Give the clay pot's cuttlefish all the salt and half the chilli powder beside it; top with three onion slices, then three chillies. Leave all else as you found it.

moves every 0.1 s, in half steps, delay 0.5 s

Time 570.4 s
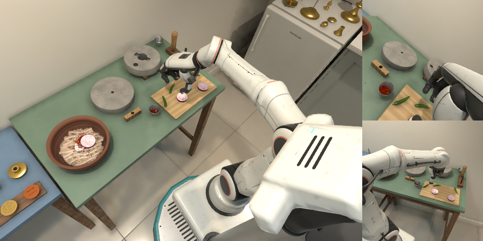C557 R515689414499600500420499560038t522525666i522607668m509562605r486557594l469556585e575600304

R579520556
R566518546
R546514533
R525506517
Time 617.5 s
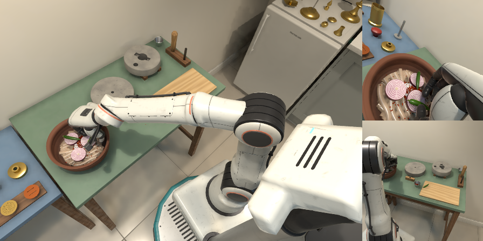C557 R433707355500600500410500544009t524545654i525589657m509562605r486557594l470555585e555601317

R508472504500496500500t500497500i499503500
R515448511500494500500
R534436530500490500500
R554438547499486498500
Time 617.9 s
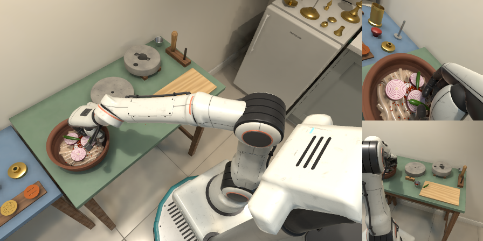C557 R433707355500600500410500544009t524545654i525589657m509562605r486557594l470555585e555601317

R568452559497486500500
R574468564498486501500
R580482568499486498500
R582490569499486498500
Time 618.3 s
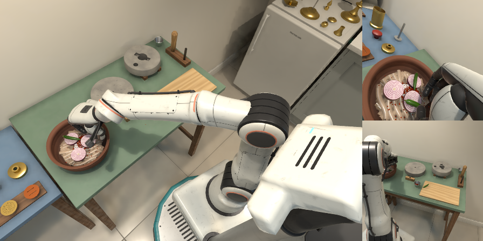C557 R435702356500600500409500542012t524543654i524591657m509562605r486557594l470555585e558601317

R585496572499486498500
R584502570499486498500
R582506571499488498500
R582510571499488498500
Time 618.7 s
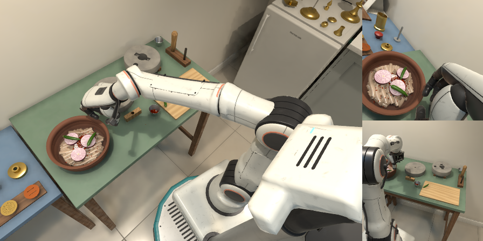C557 R448691368499600500405499532013t524542654i524592657m509562605r486557594l470555585e568600314

R582512571500486497500
R581514570500486497500
R582518569499486496500
R584520570498486497500
